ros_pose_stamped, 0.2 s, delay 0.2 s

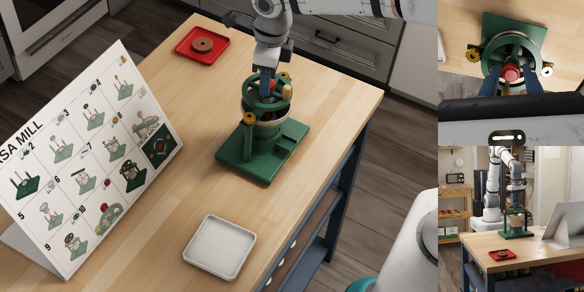R 537 -13 212, 0 0 -100, 27 -96 0, 39. Base. Camera 142 834 1116, 33 -55 -77, -86 -52 0
pose: {position: {x: 0.5370, y: -0.0134, z: 0.2117}, orientation: {x: -0.991, y: -0.137, z: -0.001, w: 0.002}}
gripper: {position: 0.0392}
base: {forward: 0.0000, left: 0.0000, turn_left: 0.000}

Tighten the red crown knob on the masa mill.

pose: {position: {x: 0.5373, y: -0.0133, z: 0.2125}, orientation: {x: -0.829, y: -0.559, z: -0.001, w: 0.000}}
base: {forward: 0.0001, left: 0.0000, turn_left: 0.000}
